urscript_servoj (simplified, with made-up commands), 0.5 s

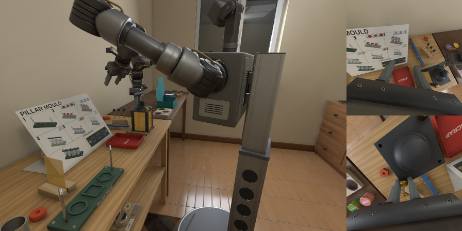R joints 103 -3 -119 50 -75 29 142, 651 -93 967, 0 0 -100, -1 100 0, 20. L joints 123 33 -101 122 -76 -14 -9, 577 187 1150, 66 -9 -74, -13 -99 0, 50. Torso joints 721. Base. Camera -134 827 1267, 46 -84 -30, -87 -49 2
right: servoj([1.7936, -0.0471, -2.0758, 0.8658, -1.3152, 0.4977, 2.4836])
right: rq_move(208)
left: servoj([2.1458, 0.5775, -1.7564, 2.1289, -1.3188, -0.2503, -0.1496])
left: rq_move(139)
set_torso([0.721])
set_base([0.000, 0.000, 0.0000])

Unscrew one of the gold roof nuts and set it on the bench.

right: servoj([1.8551, -0.0565, -2.2425, 0.9593, -1.1428, 0.6155, 1.9645])
right: rq_move(255)
left: servoj([2.1449, 0.5773, -1.7566, 2.1274, -1.3182, -0.2506, -0.1511])
set_base([0.000, 0.000, -0.0004])
